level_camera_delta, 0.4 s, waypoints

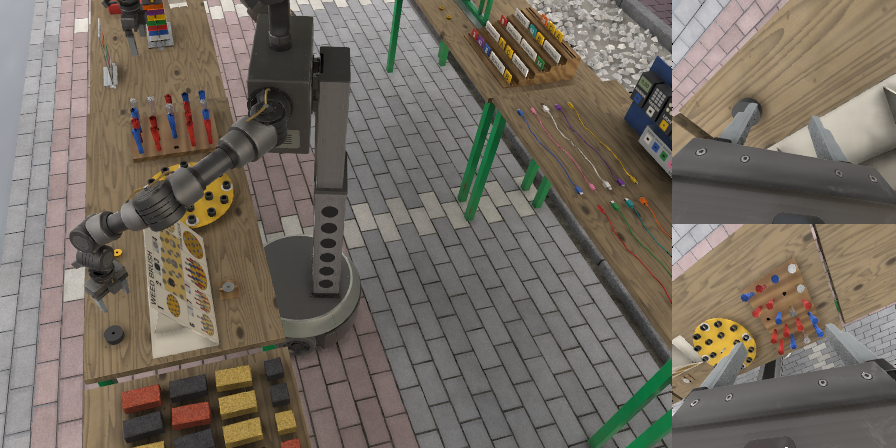R -637 1127 1790, 0 100 0, 0 0 100, 110. L -590 1456 947, 0 100 0, 57 0 82, 72. Base. Camera 2343, 3 75 66, 100 -4 0

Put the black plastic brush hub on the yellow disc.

R501500500500500500500 L500514447500529500500 B500500500
